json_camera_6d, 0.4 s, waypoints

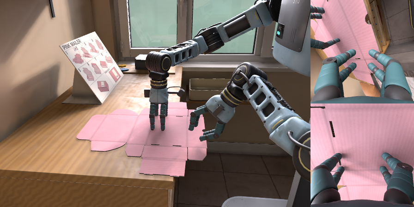R 16 61 894, 2 91 41, -14 41 -90, 89, tips 18 -53 131, 19 52 131, -19 52 131, -19 -53 131. L 141 85 751, -52 69 50, 70 68 -21, 28, tips 19 22 131, 19 -22 131, -19 -22 131, -19 22 131. Base. Camera 1181, -3 -91 -41
{"right": {"position": [0.016, 0.061, 0.894], "rotation": [0.991, 0.036, -0.133, -0.135, 0.410, -0.902], "gripper": 0.089, "thumb": [0.018, -0.053, 0.131], "index": [0.019, 0.052, 0.131], "middle": [-0.019, 0.052, 0.131], "ring": [-0.019, -0.053, 0.131]}, "left": {"position": [0.141, 0.085, 0.751], "rotation": [0.487, -0.240, 0.839, 0.703, 0.678, -0.214], "gripper": 0.028, "thumb": [0.019, 0.022, 0.131], "index": [0.019, -0.022, 0.131], "middle": [-0.019, -0.022, 0.131], "ring": [-0.019, 0.022, 0.131]}, "base": [0.000, 0.000, 0.000]}

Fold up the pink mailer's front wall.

{"right": {"position": [0.017, 0.069, 0.900], "rotation": [0.990, 0.032, -0.134, -0.136, 0.412, -0.901], "gripper": 0.090, "thumb": [0.018, -0.053, 0.131], "index": [0.019, 0.054, 0.131], "middle": [-0.019, 0.054, 0.131], "ring": [-0.019, -0.053, 0.131]}, "left": {"position": [0.161, 0.113, 0.792], "rotation": [0.134, -0.413, 0.901, 0.829, 0.545, 0.126], "gripper": 0.028, "thumb": [0.019, 0.022, 0.131], "index": [0.019, -0.023, 0.132], "middle": [-0.019, -0.023, 0.132], "ring": [-0.019, 0.023, 0.132]}, "base": [0.000, 0.000, 0.000]}
